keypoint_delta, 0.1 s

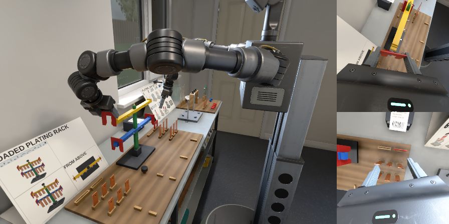R -45 428 1271, -30 95 3, 2 -2 100, 76. L -246 305 766, 14 74 66, 98 1 -21, 63. Base. Camera 654, 0 36 93, 100 -1 0

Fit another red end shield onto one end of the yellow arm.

R500500500 L499483528509500487534501502 B500500500
